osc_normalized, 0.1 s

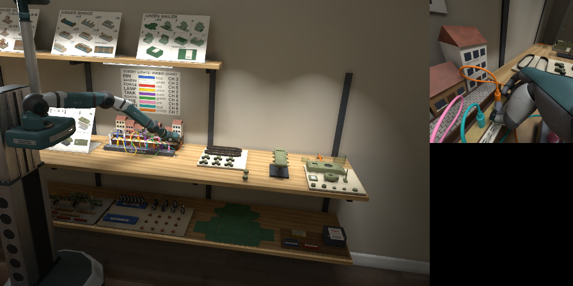R 551 648 49, -9 61 -79, 97 22 6, 10, tips 18 29 106, 18 65 107, 7 43 74. Base. Camera 1104 -1371 822, -13 93 -35, 99 15 4

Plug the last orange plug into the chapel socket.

[0.000, 0.014, 0.013, 0.004, 0.017, -0.009, 0.78, 0.000, 0.000, 0.000, 0.000, 0.000, 0.000, 0.000, 0.000, 0.000, 0.000, 0.000, 0.000]
